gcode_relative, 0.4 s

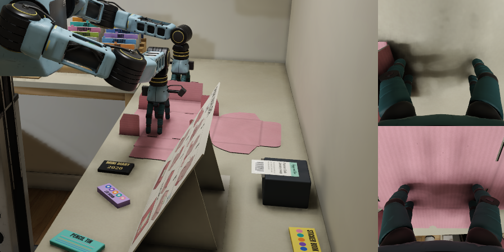R 393 108 15, 0 0 -100, -17 -98 0, 112, tips 19 -66 131, 19 66 131, -19 66 131, -19 -66 131. L 466 398 24, 0 1 -100, 19 98 1, 112, tips 19 66 131, 19 -73 128, -19 -67 131, -19 66 131. Base. Camera 452 -1451 655, 3 92 -39, 100 -2 3

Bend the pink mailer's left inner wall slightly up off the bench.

T1 G91 G1 X0.0 Y0.0 Z0.0 A0.0 B0.0 C0.0 S101.2
T1 M100 (middle) 0.0 -0.5 -1.0
T1 M100 (ring) 0.0 -0.5 1.0
T2 G91 G1 X-3.1 Y-12.2 Z19.6 A-3.5 B0.7 C-0.1 S111.7
T2 M100 (index) 0.0 5.0 2.1
